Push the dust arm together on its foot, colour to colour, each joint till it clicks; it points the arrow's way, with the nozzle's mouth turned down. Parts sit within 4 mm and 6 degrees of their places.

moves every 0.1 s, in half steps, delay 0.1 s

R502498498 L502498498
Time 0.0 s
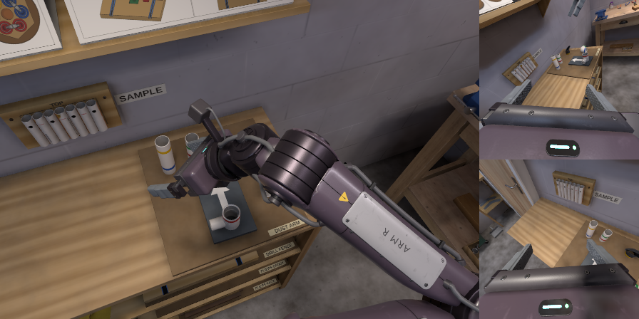C556 R474631332432567531548509587110e578609267 L394639263547536581569542441110e363624131

B500498499
B501492495
R502500498 L502500498 B501483490
B502474485
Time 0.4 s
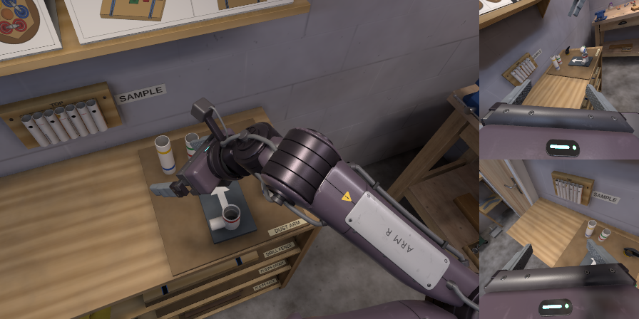C556 R478630334433567532550508586110e581609269 L397639266548535580568542441110e364624135

B502466480
B502459476
B502453473
B503449470
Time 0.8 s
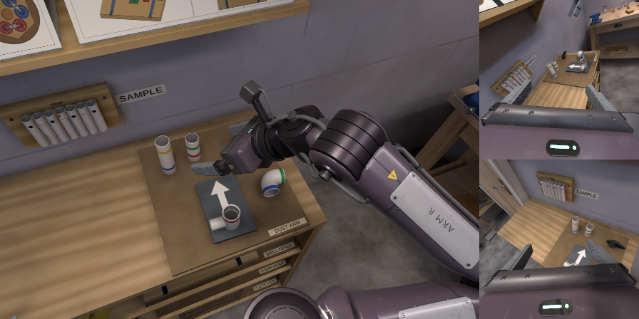C556 R500631347435567536556509583110e598609274 L414639285554536577564542436110e372624157

B503445468
B503442466
B503440465
B503440465
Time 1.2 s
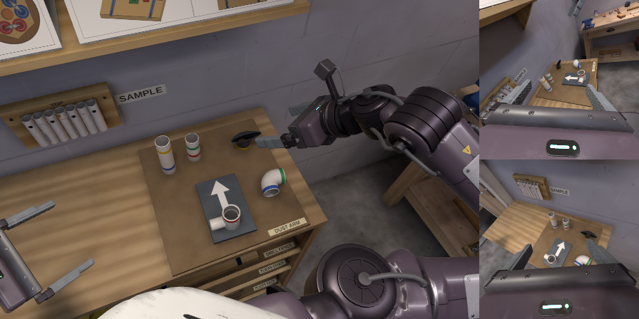C556 R532631363439567543564509576110e622609279 L441639310561536571557542429110e385624186

B503441466
B503443466
B502446468
B502451471
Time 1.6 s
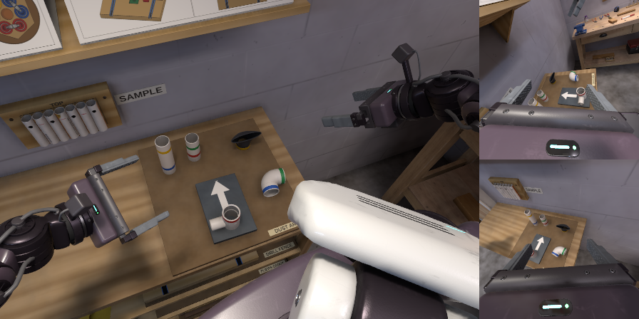C556 R567631375444567549571509569110e647609282 L471639332568536564549542424110e402624214

B502456475
B503462478
B502470482
B502478486
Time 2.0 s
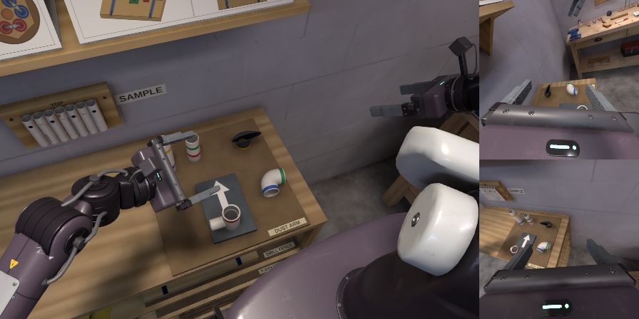C556 R591631381447567553576509564110e664609283 L492639345572536559544542421110e415624231

B501486491
B500494497
hold
hold
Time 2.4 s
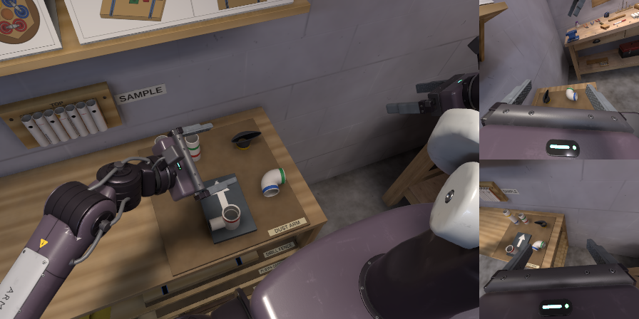C556 R596631381448567553577509563110e668609283 L496639347573536558543542420110e418624235

hold
hold
hold
hold
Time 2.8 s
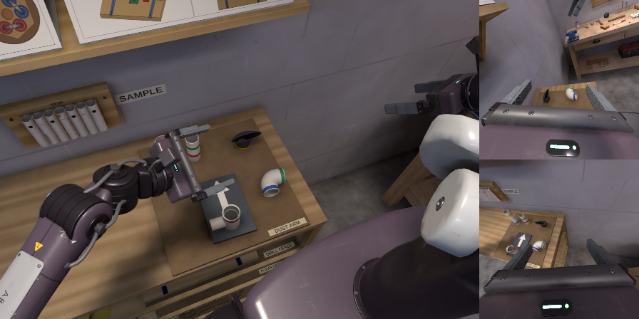C556 R596631381448567553577509563110e668609283 L496639347573536558543542420110e418624235

hold
hold
hold
hold
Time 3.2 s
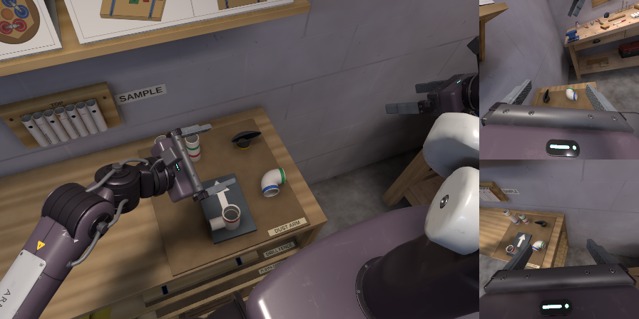C556 R596631381448567553577509563110e668609283 L496639347573536558543542420110e418624235

R500504498e500506502 L500506498e500508502
R502516498e500516502 L502516498e500520502
R502530498e500530502 L500528498e500532502
R500540498e500538500 L500540498e500538500
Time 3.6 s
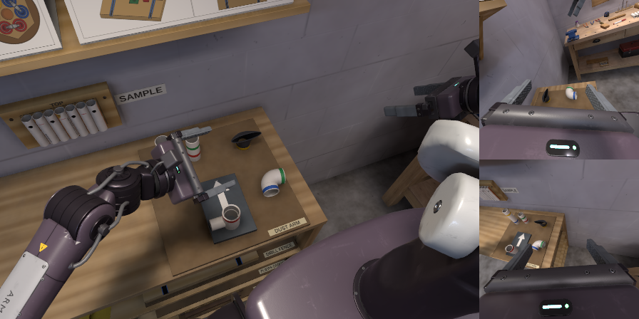C556 R596635381448567553577509563110e668612283 L496643347573536558543542420110e418628235

R500550496e500542500 L500550496e500544500
R500544496e500538500 L500544496e500542500
R500536498e500536502 L500538498e500540502
R500536498e500536502 L500538498e500538502
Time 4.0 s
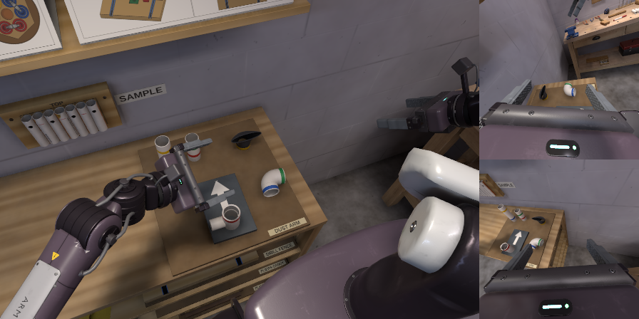C556 R596645381448567553577509563110e668621282 L496653347573536558543542420110e418637235

R500536498e500536502 L500536498e500538502
R500534496e500536502 L500532496e500538502
R500534496e500538502 L500534496e500540502
R500540498e500540502 L500540496e500542502
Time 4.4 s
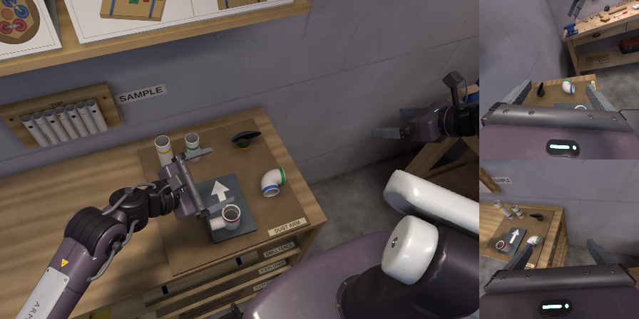C556 R596653381448567553577509563110e668629282 L496662347573536558543542420110e418645235

R500542498e500542504 L500542498e500544502
R500534498e500540504 L500536498e500540502
R500536498e500540502 L500538498e500540502
R502542498e500542502 L502542496e500544502
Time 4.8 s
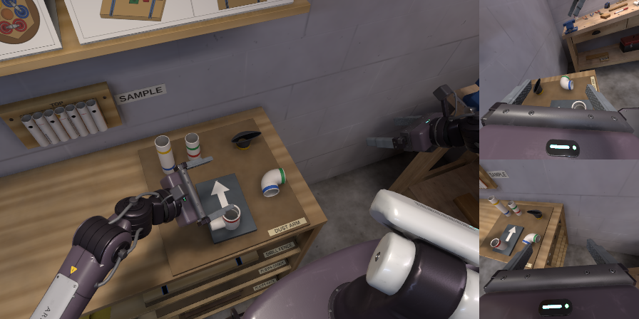C556 R596662381448567553577509563110e668639282 L496671347573536558543542420110e418654235

R500536498e500542504 L502536498e500544502
R500524496e501538508 L500524498e498538504
R500510496e501522506 L500510498e500524500
hold
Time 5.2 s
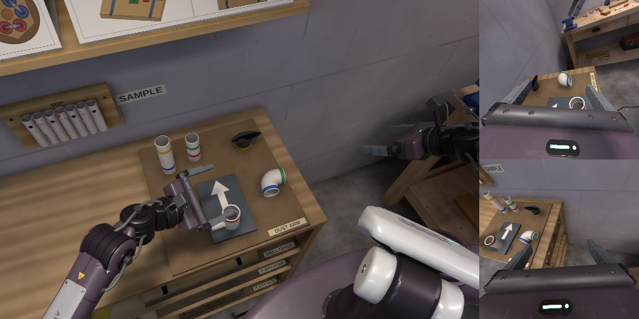C556 R596668381448567553577509563110e668646283 L496676347573536558543542420110e418662235

hold
hold
hold
R496504502500496500460 L500504502498496500468
